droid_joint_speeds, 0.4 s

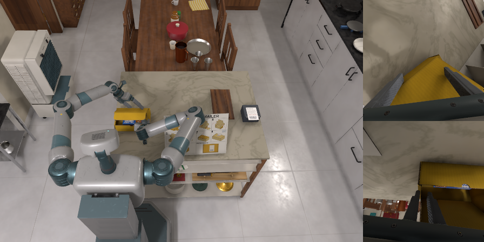R joints 83 29 -114 130 -163 92 116, 610 -106 101, 79 0 -61, 4 100 6, 20. L joints 84 19 -95 69 111 -57 17, 729 -22 101, 1 -53 -84, -40 -77 49, 115. Torso joints 751. Base. Camera -468 -287 1637, 57 -3 -82, -2 -100 3

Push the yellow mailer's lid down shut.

[0.16, 0.01, 0.23, 0.19, 0.84, -0.09, -0.14, 0.65, -0.01, 0.00, 0.00, -0.01, 0.00, 0.00, -0.01, 0.10, 0.004, 0.000, 0.000, 0.000]
